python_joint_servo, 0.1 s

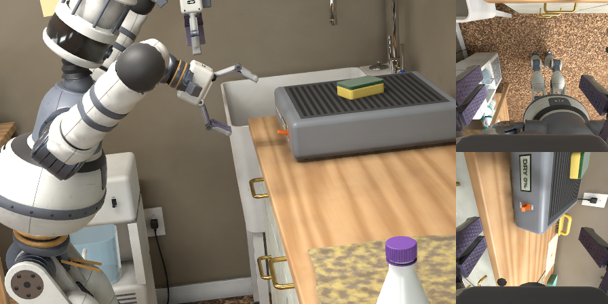R joints 154 31 82 133 -109 -87 13, 426 -80 126, 84 0 -54, 54 0 84, 120. L joints 166 26 80 81 -42 -111 60, 336 122 225, 0 0 -100, 0 -100 0, 120. Torso joints 387. Camera 346 -1713 574, 2 95 -32, 99 -6 -10
right.servo_j([2.688, 0.545, 1.429, 2.329, -1.908, -1.521, 0.235])
right.gripper.move(0.120)
left.servo_j([2.899, 0.455, 1.395, 1.421, -0.734, -1.942, 1.054])
left.gripper.move(0.120)
torso.move(0.387)

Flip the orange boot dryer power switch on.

finish()
